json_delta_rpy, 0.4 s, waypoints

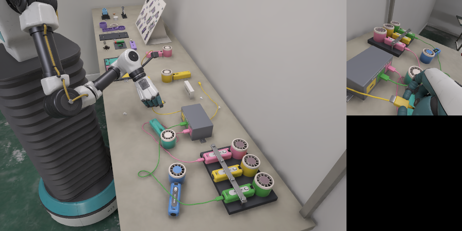R 264 -472 97, 32 -19 -93, -41 -91 4, 4, tips 18 33 107, 19 59 109, 7 45 62, -10 43 56, -22 42 51. Base. Camera -276 -1050 729, 55 51 -66, 69 -73 1

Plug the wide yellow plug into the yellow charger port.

{"arm": {"position": {"x": 9.6, "y": -45.2, "z": -46.5}, "rotation": {"roll": -0.1, "pitch": 0.2, "yaw": -5.8}, "grip": 0.00, "thumb": {"thumb_x": 1.5, "thumb_y": 11.8, "thumb_z": -6.3}, "index": {"index_x": 1.8, "index_y": -12.6, "index_z": -7.7}, "middle": {"middle_x": 0.0, "middle_y": 0.0, "middle_z": 0.3}, "ring": {"ring_x": -0.5, "ring_y": 0.4, "ring_z": -0.6}, "little": {"little_x": 0.4, "little_y": -0.1, "little_z": 0.0}}, "base": {"forward": 0.1, "left": 0.1, "turn_left": 0.0}}
